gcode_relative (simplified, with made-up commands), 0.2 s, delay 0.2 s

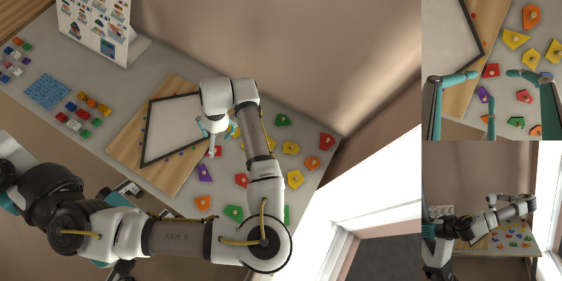R 499 -254 100, 0 0 -100, -4 -100 0, 69, tips 0 -40 200, 36 21 200, -36 21 200. Base. Camera 207 -473 941, 31 25 -92, 60 -80 -1

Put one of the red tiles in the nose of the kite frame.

G91 G1 X-0.6 Y0.7 Z-11.7 A0.0 B0.0 C0.0 S32.1
M100 (thumb) 0.0 8.0 0.0
M100 (index) -6.9 -3.8 0.1
M100 (middle) 6.9 -3.8 0.1
